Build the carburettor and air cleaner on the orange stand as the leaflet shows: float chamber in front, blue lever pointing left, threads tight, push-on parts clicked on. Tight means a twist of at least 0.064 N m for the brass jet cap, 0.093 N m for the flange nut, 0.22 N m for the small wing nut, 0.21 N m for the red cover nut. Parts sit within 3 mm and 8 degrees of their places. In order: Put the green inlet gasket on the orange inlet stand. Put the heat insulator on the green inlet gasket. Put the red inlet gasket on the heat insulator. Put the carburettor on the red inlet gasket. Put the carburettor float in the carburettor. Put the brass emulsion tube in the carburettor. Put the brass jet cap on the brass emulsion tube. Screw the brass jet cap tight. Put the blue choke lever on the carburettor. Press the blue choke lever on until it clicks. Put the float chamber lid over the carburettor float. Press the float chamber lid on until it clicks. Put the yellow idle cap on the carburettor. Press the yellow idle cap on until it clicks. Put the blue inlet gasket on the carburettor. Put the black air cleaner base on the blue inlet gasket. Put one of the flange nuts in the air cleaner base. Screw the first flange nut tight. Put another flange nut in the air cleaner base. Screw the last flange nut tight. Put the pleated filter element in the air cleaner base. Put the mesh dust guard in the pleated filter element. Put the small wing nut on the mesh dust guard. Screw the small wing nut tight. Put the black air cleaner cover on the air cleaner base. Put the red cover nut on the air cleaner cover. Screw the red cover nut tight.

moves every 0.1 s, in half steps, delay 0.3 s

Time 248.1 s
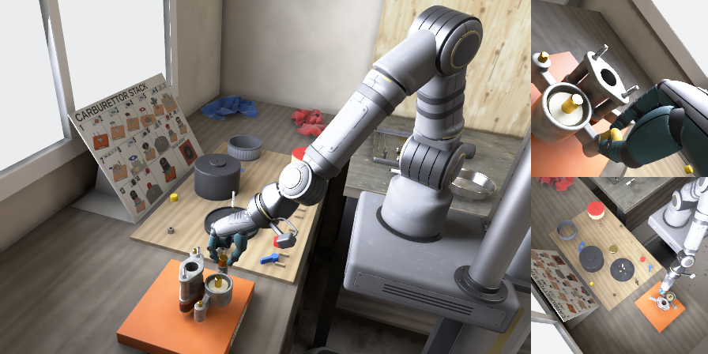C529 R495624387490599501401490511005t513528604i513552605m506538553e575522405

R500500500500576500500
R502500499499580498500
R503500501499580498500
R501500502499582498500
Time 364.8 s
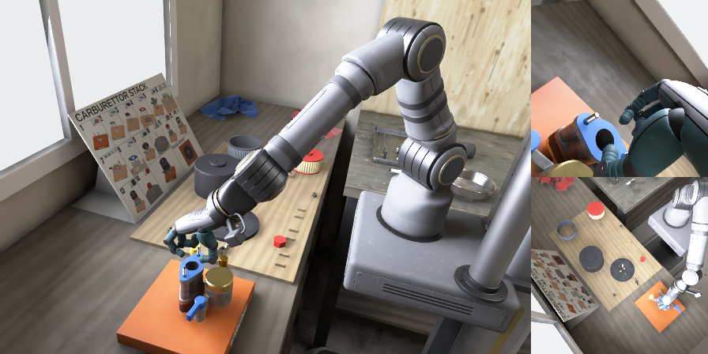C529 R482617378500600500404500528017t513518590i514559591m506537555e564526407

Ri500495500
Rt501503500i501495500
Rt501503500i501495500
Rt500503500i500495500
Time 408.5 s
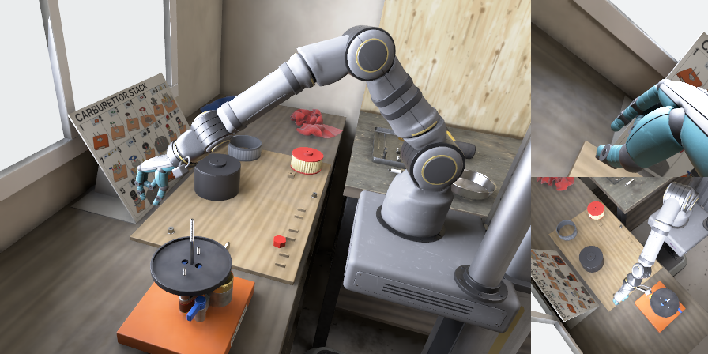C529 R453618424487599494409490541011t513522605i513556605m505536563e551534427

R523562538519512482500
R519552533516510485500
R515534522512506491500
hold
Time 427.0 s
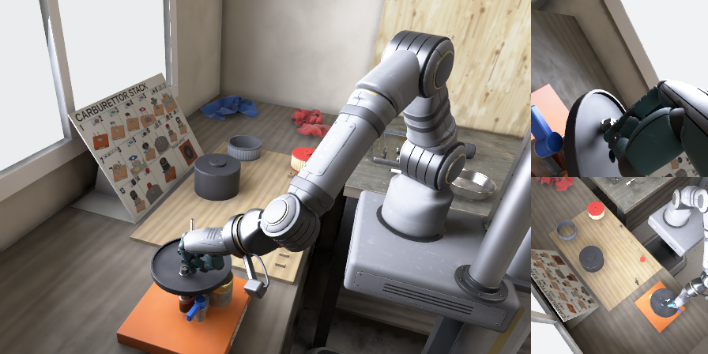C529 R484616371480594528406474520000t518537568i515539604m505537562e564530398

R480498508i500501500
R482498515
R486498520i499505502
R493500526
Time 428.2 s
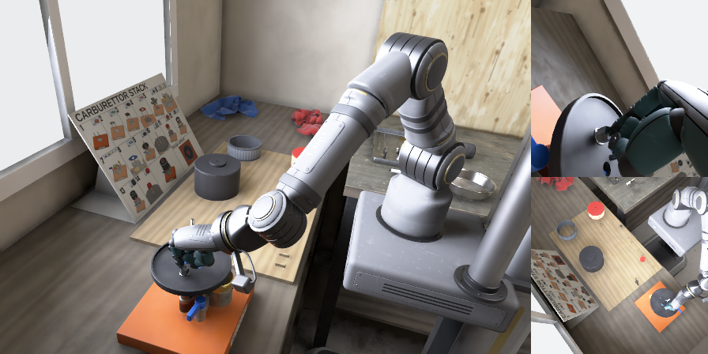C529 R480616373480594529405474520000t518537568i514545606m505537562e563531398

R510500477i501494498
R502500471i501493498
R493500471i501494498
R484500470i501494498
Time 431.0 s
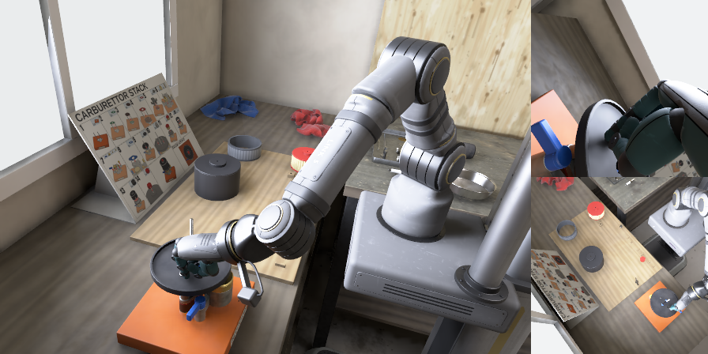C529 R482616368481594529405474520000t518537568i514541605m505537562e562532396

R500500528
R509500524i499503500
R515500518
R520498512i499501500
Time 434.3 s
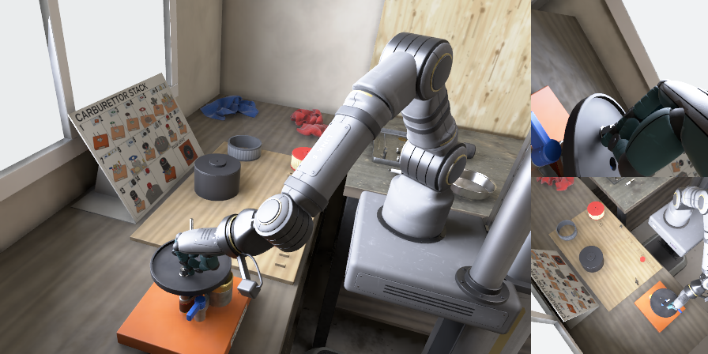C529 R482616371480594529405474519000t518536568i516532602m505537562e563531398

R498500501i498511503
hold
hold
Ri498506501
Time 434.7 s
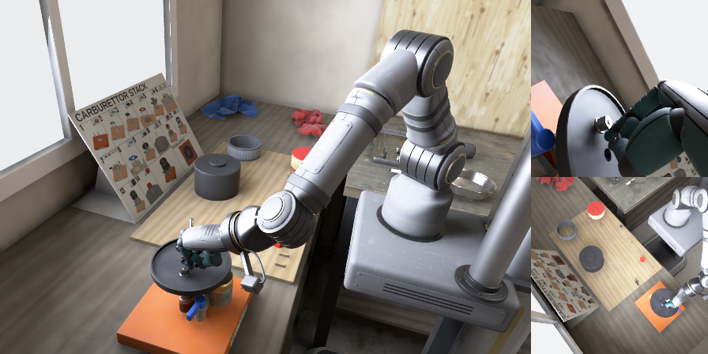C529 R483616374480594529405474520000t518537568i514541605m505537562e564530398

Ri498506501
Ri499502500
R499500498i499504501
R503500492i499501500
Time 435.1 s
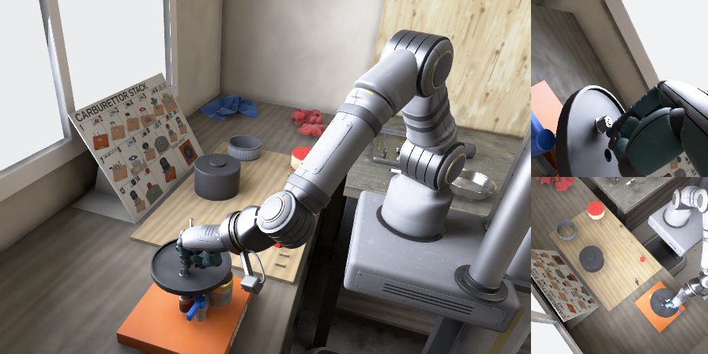C529 R483616374480594529405474520000t518537568i513546606m505537562e564530398

R508500486i499502500
R507498480i500499500
R503500475i500496499
R495500472i500496499
R488500470i500495499
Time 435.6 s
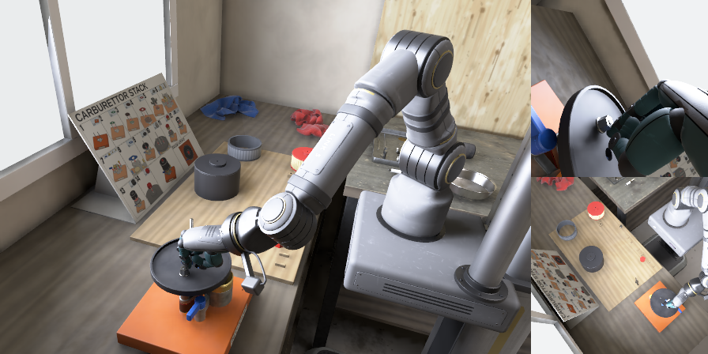C529 R483616373480594529406474520000t518537568i513547606m505537562e564530398

R482500471i500496499
R476500471i500496499
R472500472
R471502475i500499500
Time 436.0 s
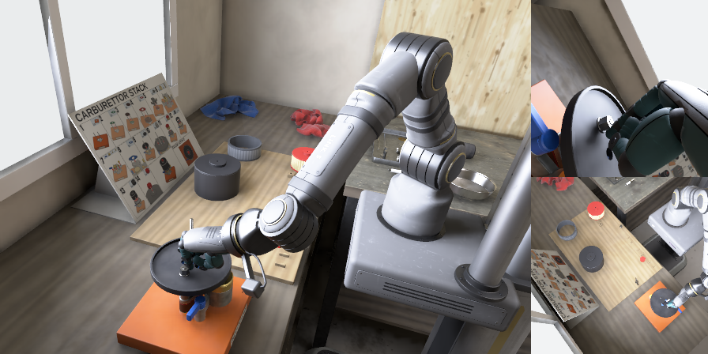C529 R483616373481593530406474522000t518537568i514544606m505537562e564531397

R473502481
R476502484
R483502489i499505502
R489502494i499506502
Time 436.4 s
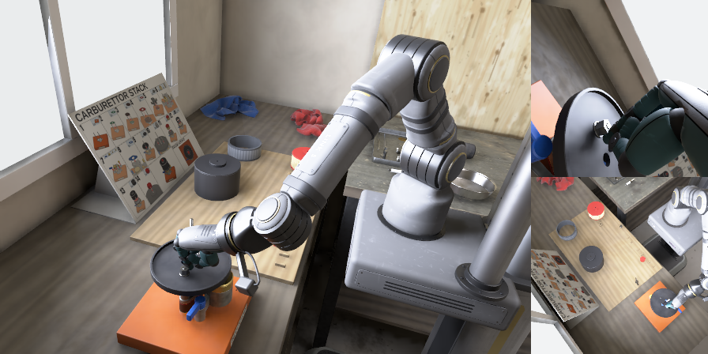C529 R481616374481593531406474522000t518537568i515535603m505537562e562532397

R496502495
R505502496i498509504
R510502494i497513505
R514502492i497513505
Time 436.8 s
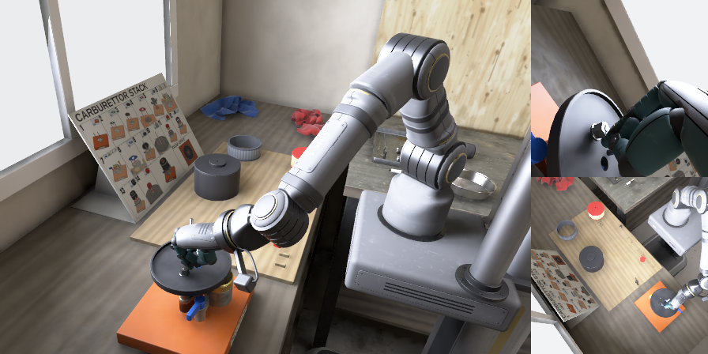C529 R480615374481593530406474520000t518537568i516531601m505537562e562531398

R515502490i498512504
R512502487i498510503
R510502481i498509502
R502502478
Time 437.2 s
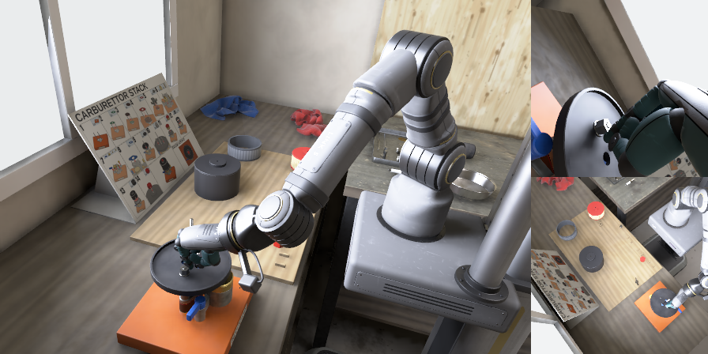C529 R482615373480594529405474520000t518537568i515539604m505537562e564530398

R494502474i499505501
R488502470
R482502471i499503501
R476502471i499502500
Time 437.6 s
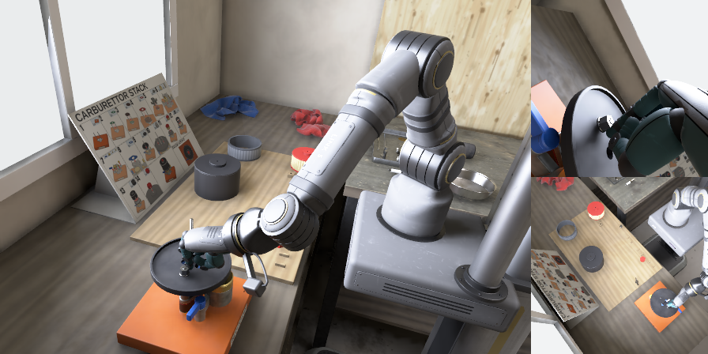C529 R484616373481593530406474521000t518537568i513546606m505537562e564530398

R470502473i500501500
R468502478i499500500
R469504482i499504501
R475504486i499505502
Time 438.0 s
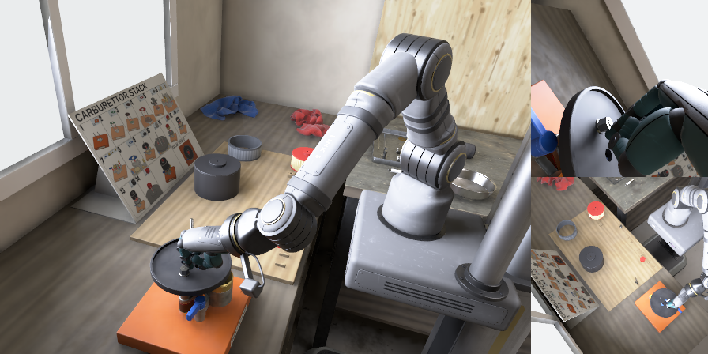C529 R483615373481593531406474522000t518537568i514542605m505537562e563531397

R481504490
R489504494i498511504
R496504495i498511504
R503504497i497515505
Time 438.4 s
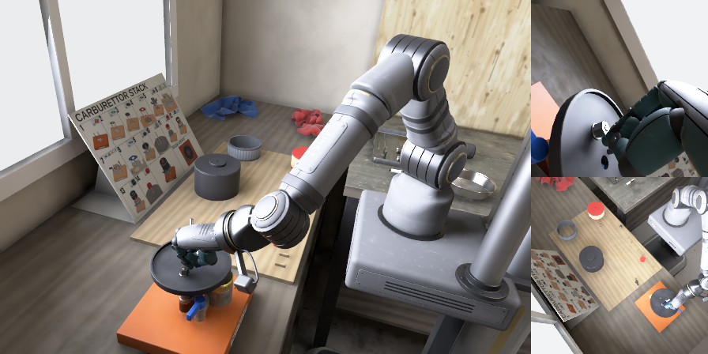C529 R481615374481593530406474521000t518537568i516532601m505537562e562532397

R509504496i497516504
R511504496i497515504
hold
R505502496i498510502
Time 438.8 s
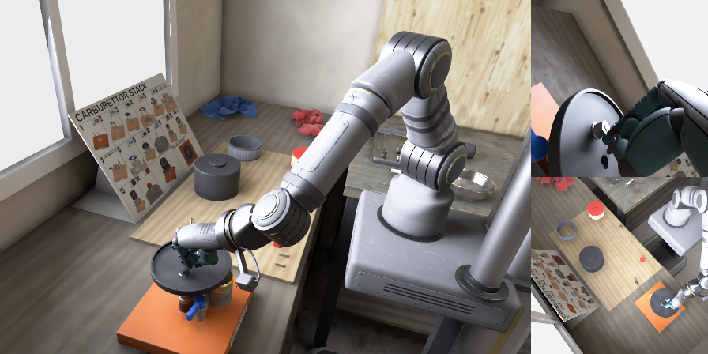C529 R481615374480594529405474520000t518536568i515537603m505537562e563531398

hold
Ri499507501
Ri499506501
Ri499505501
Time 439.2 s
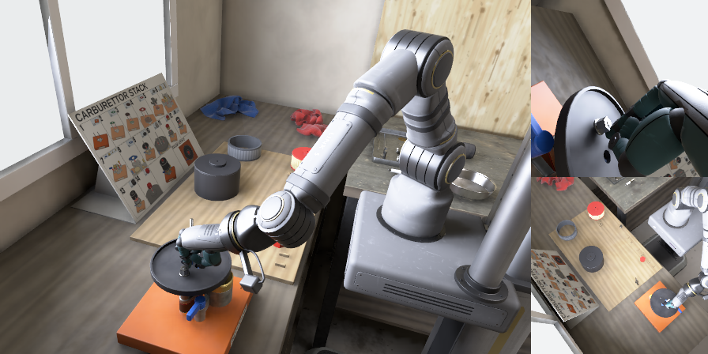C529 R483616374480594529406474520000t518537568i514544606m505537562e564530398

R498502501i499504501
R498502505
R499500509i500503500
R497494510
R498482507i500501500
R500466504i500498500
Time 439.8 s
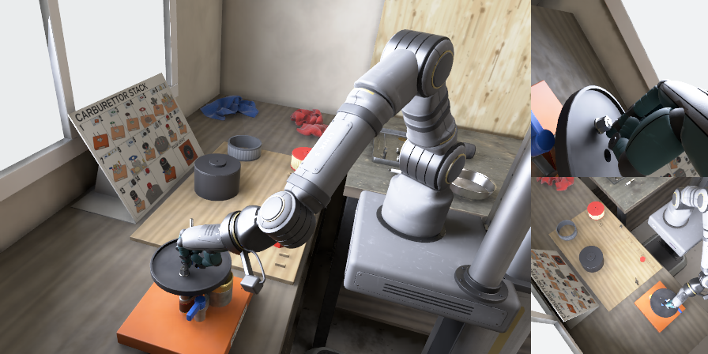C529 R483616374480594529405474520000t518537568i513546606m505537562e564530398

R501442502i500495499
R501412502
R499396503i501495499
R499398503i501496499
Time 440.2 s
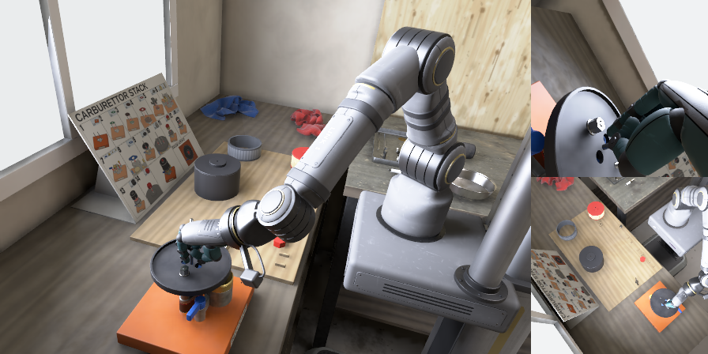C529 R482613374480594529405474520000t518537568i513547606m505537562e565529399

R501418502
R501442502i500499500
R501464504
R499480503
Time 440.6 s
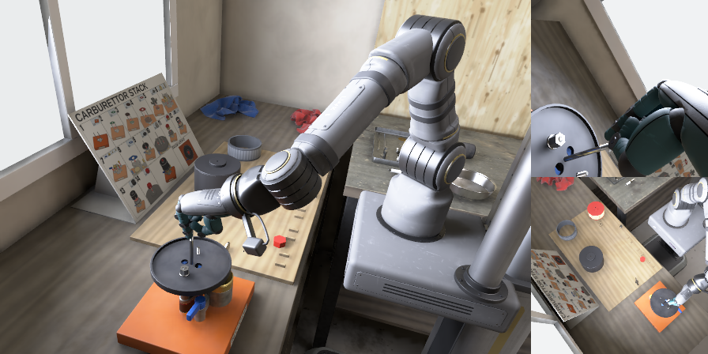C529 R482598374480594529405474520000t518537568i515541605m505537562e570525403

hold
hold
hold
R504510494500502500500
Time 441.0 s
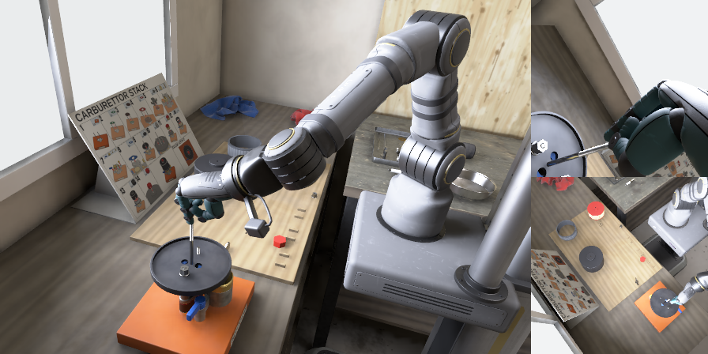C529 R483592374480594529405474520000t518537568i515540605m505537562e572523405

R509522486500506500500
R512540480500508500500
R512556480498510501500
R508568486498508501500
R504574494
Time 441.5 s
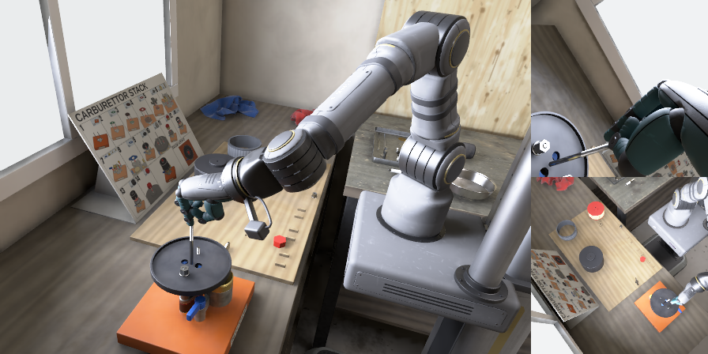C529 R483593373481594529406474520000t518537568i514540605m505537562e571523405

R502574499500504500500
R501574502
R501564504
R499554503
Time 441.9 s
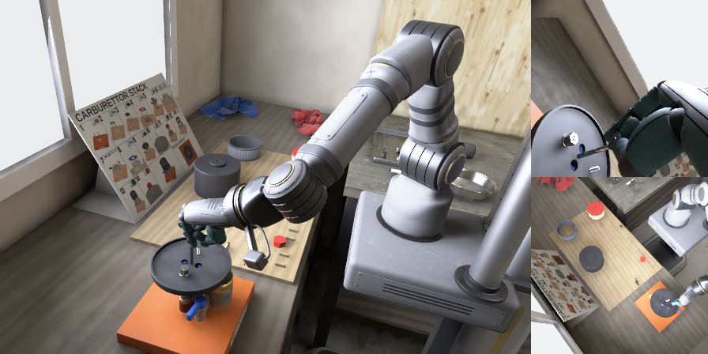C529 R484603371482594530407474525000t518537568i514540605m505537562e568527400

R494534496
R490518491
R484506487
R481500490
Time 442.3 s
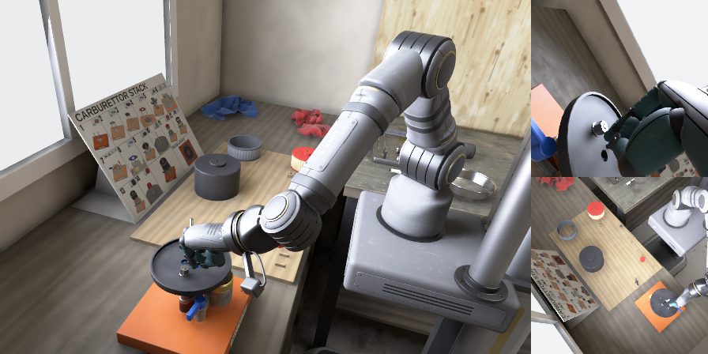C529 R485613371482594530407474526000t518537568i514540605m505537562e565530397

R481498495
R479498502
R479498506
R478498511
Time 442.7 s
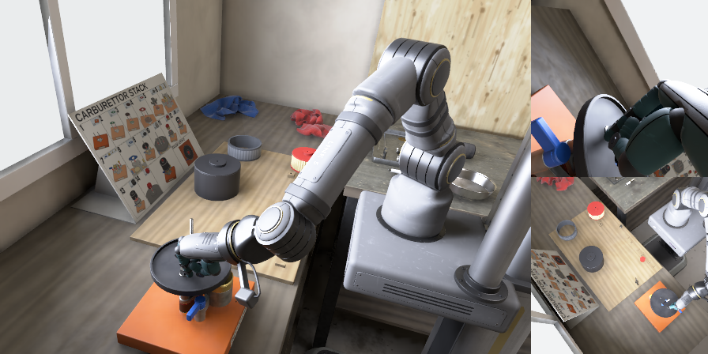C529 R483616369482594530407474526000t518537568i515540605m505537562e563533395

R481500518
R485500523i499503501
R491500527i499504501
R500500528i499504501
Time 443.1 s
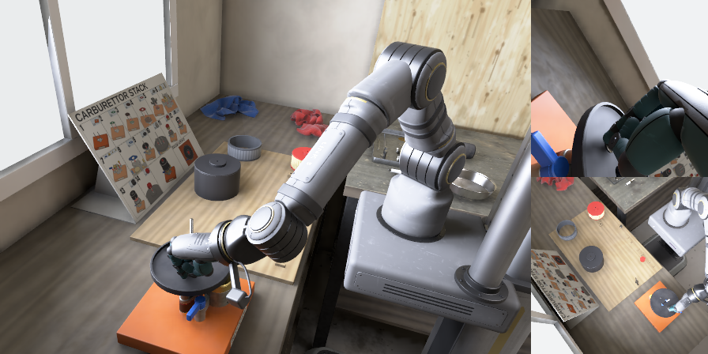C529 R480616368482594530407474526000t518537568i515537603m505537562e561534395

R508500527
R516500524i499504501
R520498514i499504501
R522498506
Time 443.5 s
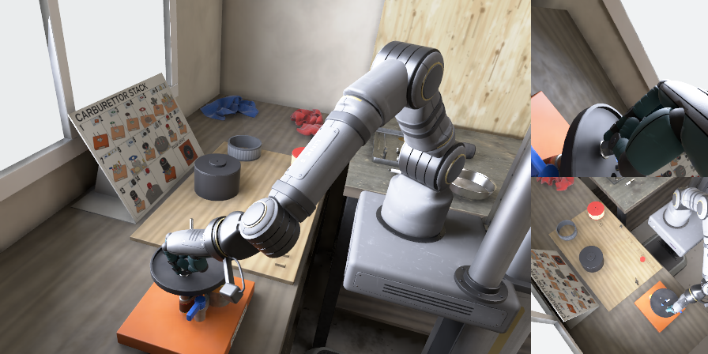C529 R478616371482594530407474526000t518537568i515539604m505537562e561534396

R523498498
R520498490i500501500
R515500483i500499500
R511500479
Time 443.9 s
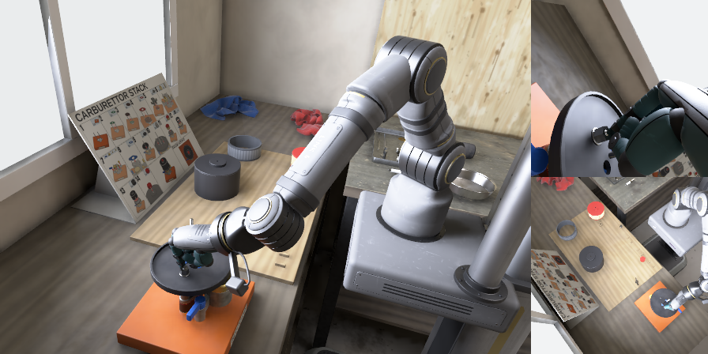C529 R480616374482594530407474526000t518537568i514543605m505537562e562532397

R503500475
R498500473i501492498
R489502472i502490497
R483502472i502488497
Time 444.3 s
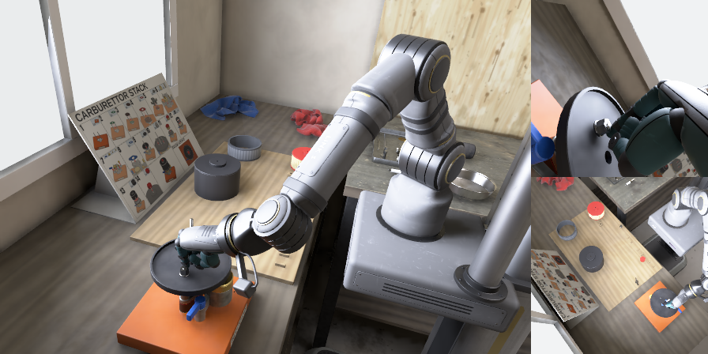C529 R482616373482594530407474526000t518537568i513546606m505537562e563531397

R480502476i502486496
R482502488i503483495
R485498506i503484495
R488498518
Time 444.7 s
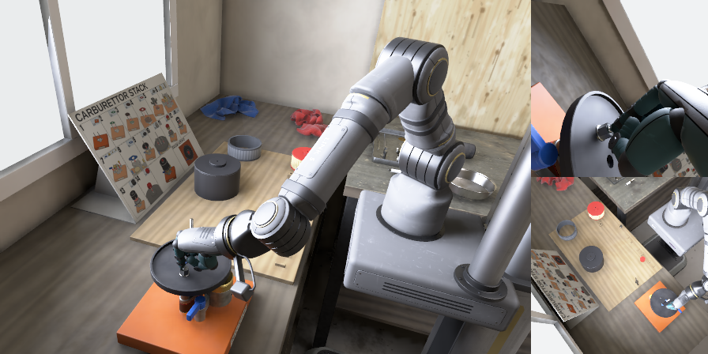C529 R481615371482594530407474527000t518537568i513552607m505537562e562533395

R490498523
R496498527i500497498
R503498531i499501500
R511498534
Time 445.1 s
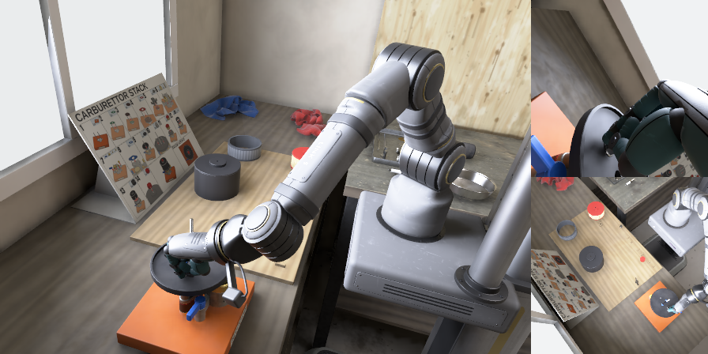C529 R479616369482594530407474526000t518537568i516535603m505537562e561534395

R521498532
R526500522
R524500501i501496499
R522500491
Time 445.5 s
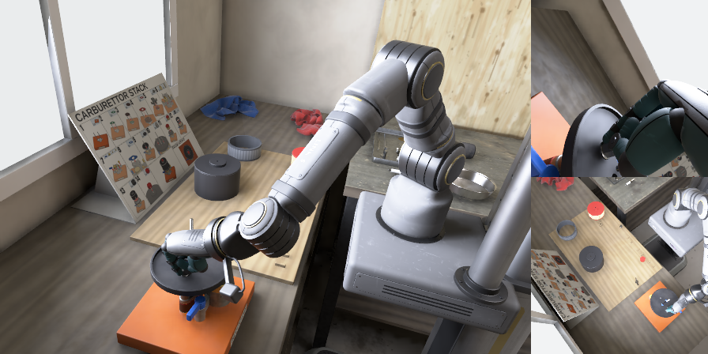C529 R478616371482594529407474526000t518537568i515538604m505537562e561533396

R518500485i501496499
R514500480i500497499e497502499
R506500476
R495500476
